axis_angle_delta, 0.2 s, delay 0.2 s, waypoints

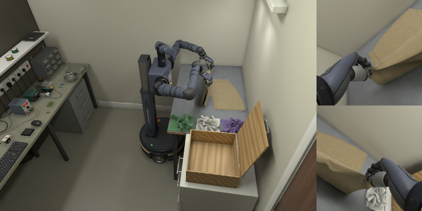R 460 -80 262, 0 1 -100, 100 0 0, 0, tips 15 47 123, 22 59 125, 5 56 125, -12 53 122, -28 55 109. L 470 330 158, 0 0 -100, -100 0 0, 0, tips 16 -49 122, 21 -63 126, 5 -62 123, -13 -59 122, -28 -61 109. Base. Camera 433 -1768 1517, -18 72 -67, 98 19 -7

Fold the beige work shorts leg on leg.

right position: 0.2 0.0 0.0; rotation: -0.15 -0.57 -0.80 0.7; thumb: 0.6 3.3 -2.1; index: -0.2 -1.8 -0.8; middle: 0.0 -1.2 -0.6; ring: 0.0 0.0 0.0; little: 0.0 0.0 0.0
left position: 0.1 0.0 0.0; rotation: 0.09 0.15 -0.98 0.5; thumb: 0.4 -3.0 -2.0; index: -0.1 2.3 -0.9; middle: 0.0 0.5 -0.2; ring: 0.0 0.0 0.0; little: 0.0 0.0 0.0
base: -0.1 0.0 0.0
